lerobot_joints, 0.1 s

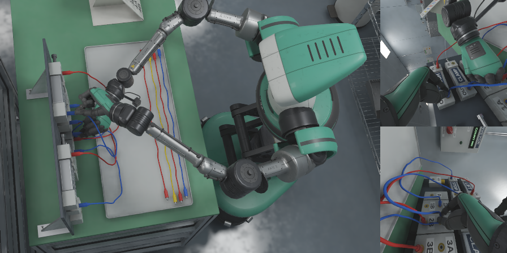R joints 115 26 -109 72 16 4 34, 761 13 108, 85 19 -50, 0 93 37, 0, tips 18 39 125, 17 55 127, 7 45 63, -10 42 56, -22 42 51. L joints 126 19 -94 58 108 -38 -72, 758 0 262, 85 0 -52, 1 100 0, 0, tips 11 -41 125, 17 -49 125, 7 -44 67, -10 -42 60, -22 -41 54. Torso joints 158. Base. Camera 720 570 1592, -19 -33 -93, -97 20 13
{"right_j1.pos": 114.6, "right_j2.pos": 26.1, "right_j3.pos": -109.3, "right_j4.pos": 71.5, "right_j5.pos": 16.4, "right_j6.pos": 4.0, "right_j7.pos": 33.9, "right_grip.pos": 0, "right_thumb_x.pos": 18.5, "right_thumb_y.pos": 39.3, "right_thumb_z.pos": 125.2, "right_index_x.pos": 17.1, "right_index_y.pos": 55.5, "right_index_z.pos": 126.7, "right_middle_x.pos": 6.5, "right_middle_y.pos": 45.3, "right_middle_z.pos": 63.0, "right_ring_x.pos": -10.4, "right_ring_y.pos": 41.9, "right_ring_z.pos": 56.2, "right_little_x.pos": -21.9, "right_little_y.pos": 41.7, "right_little_z.pos": 51.3, "left_j1.pos": 125.6, "left_j2.pos": 19.0, "left_j3.pos": -94.1, "left_j4.pos": 58.0, "left_j5.pos": 108.4, "left_j6.pos": -38.2, "left_j7.pos": -72.3, "left_grip.pos": 0, "left_thumb_x.pos": 11.4, "left_thumb_y.pos": -40.7, "left_thumb_z.pos": 124.5, "left_index_x.pos": 16.9, "left_index_y.pos": -49.3, "left_index_z.pos": 125.0, "left_middle_x.pos": 6.5, "left_middle_y.pos": -44.3, "left_middle_z.pos": 67.3, "left_ring_x.pos": -10.1, "left_ring_y.pos": -41.7, "left_ring_z.pos": 59.6, "left_little_x.pos": -21.8, "left_little_y.pos": -40.6, "left_little_z.pos": 54.0, "t1.pos": 158.2, "forward.pos": 0.0, "left.pos": 0.0, "turn_left.pos": 0.0}

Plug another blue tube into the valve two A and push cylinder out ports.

{"right_j1.pos": 113.9, "right_j2.pos": 24.9, "right_j3.pos": -109.4, "right_j4.pos": 68.3, "right_j5.pos": 16.4, "right_j6.pos": 5.1, "right_j7.pos": 33.9, "right_grip.pos": 0, "right_thumb_x.pos": 16.4, "right_thumb_y.pos": 55.3, "right_thumb_z.pos": 119.2, "right_index_x.pos": 19.1, "right_index_y.pos": 38.0, "right_index_z.pos": 120.3, "right_middle_x.pos": 6.6, "right_middle_y.pos": 45.0, "right_middle_z.pos": 63.2, "right_ring_x.pos": -10.4, "right_ring_y.pos": 41.5, "right_ring_z.pos": 56.0, "right_little_x.pos": -21.3, "right_little_y.pos": 41.2, "right_little_z.pos": 51.6, "left_j1.pos": 124.9, "left_j2.pos": 18.2, "left_j3.pos": -93.8, "left_j4.pos": 56.3, "left_j5.pos": 108.9, "left_j6.pos": -38.5, "left_j7.pos": -73.6, "left_grip.pos": 0, "left_thumb_x.pos": 15.3, "left_thumb_y.pos": -50.8, "left_thumb_z.pos": 121.5, "left_index_x.pos": 18.0, "left_index_y.pos": -40.3, "left_index_z.pos": 121.6, "left_middle_x.pos": 6.5, "left_middle_y.pos": -44.3, "left_middle_z.pos": 67.4, "left_ring_x.pos": -10.2, "left_ring_y.pos": -41.7, "left_ring_z.pos": 59.6, "left_little_x.pos": -21.1, "left_little_y.pos": -40.8, "left_little_z.pos": 53.3, "t1.pos": 158.0, "forward.pos": -0.2, "left.pos": 0.0, "turn_left.pos": 0.0}
